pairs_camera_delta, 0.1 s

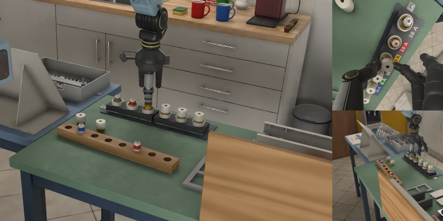R -60 -56 1631, -5 87 49, 2 -49 87, 28, tips 0 -27 175, 30 94 176, 0 24 177, -30 94 177. Camera 742, 5 -90 -43

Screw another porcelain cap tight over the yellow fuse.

position x=-1 y=+5 z=+2 grip=-15 thumb thumb_x=+0 thumb_y=+11 thumb_z=-3 index index_x=+0 index_y=+0 index_z=+0 middle middle_x=+0 middle_y=-16 middle_z=-6 ring ring_x=+0 ring_y=+0 ring_z=+0
